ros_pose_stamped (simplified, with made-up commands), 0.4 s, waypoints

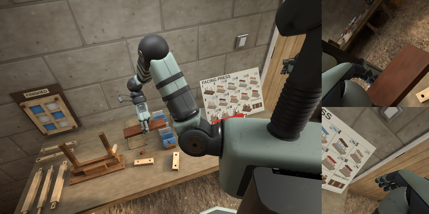R 578 -207 326, 1 0 -100, 100 0 1, 81, tips 13 -10 103, 18 89 104, 3 90 105, -11 90 102. L 215 461 251, 1 0 -100, 85 52 1, 50, tips 12 -8 105, 20 -70 105, 5 -70 105, -8 -35 48. Base. Camera -283 197 779, 75 25 -61, 23 -97 -12
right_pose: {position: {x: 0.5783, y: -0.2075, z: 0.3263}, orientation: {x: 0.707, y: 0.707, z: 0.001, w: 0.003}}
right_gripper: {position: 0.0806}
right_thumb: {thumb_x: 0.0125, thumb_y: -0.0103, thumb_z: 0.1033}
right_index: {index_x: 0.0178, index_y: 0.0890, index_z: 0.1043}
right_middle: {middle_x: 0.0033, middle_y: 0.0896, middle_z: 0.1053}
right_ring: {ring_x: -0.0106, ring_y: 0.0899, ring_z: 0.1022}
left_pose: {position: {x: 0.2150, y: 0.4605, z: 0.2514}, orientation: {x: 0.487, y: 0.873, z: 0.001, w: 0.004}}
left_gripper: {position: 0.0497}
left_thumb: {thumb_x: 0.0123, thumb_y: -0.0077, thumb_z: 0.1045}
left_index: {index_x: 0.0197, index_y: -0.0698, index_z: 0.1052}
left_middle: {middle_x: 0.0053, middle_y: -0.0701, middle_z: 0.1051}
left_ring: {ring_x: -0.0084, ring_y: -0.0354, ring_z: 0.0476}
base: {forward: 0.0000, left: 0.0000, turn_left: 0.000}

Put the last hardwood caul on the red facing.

right_pose: {position: {x: 0.5783, y: -0.2072, z: 0.3264}, orientation: {x: 0.707, y: 0.707, z: 0.001, w: 0.003}}
left_pose: {position: {x: 0.3459, y: 0.3572, z: 0.2433}, orientation: {x: 0.680, y: 0.733, z: 0.000, w: 0.004}}
left_gripper: {position: 0.0348}
left_thumb: {thumb_x: 0.0136, thumb_y: -0.0290, thumb_z: 0.1015}
left_index: {index_x: 0.0189, index_y: -0.0582, index_z: 0.1042}
left_middle: {middle_x: 0.0047, middle_y: -0.0594, middle_z: 0.1032}
left_ring: {ring_x: -0.0083, ring_y: -0.0355, ring_z: 0.0476}
